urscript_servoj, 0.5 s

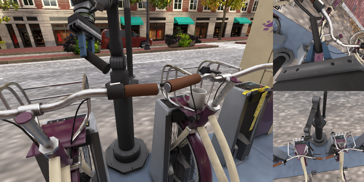R joints -20 11 88 12 49 102, 534 226 369, 44 33 -84, 89 -2 46, 26. Camera 871 581 431, -82 -41 -40, -44 90 -3
servoj([-0.3532, 0.1969, 1.5352, 0.2062, 0.8579, 1.7733])
rq_move(195)

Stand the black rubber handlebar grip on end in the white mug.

servoj([-0.6986, 0.1220, 1.6281, -0.0865, 0.6876, 1.8292])
rq_move(205)
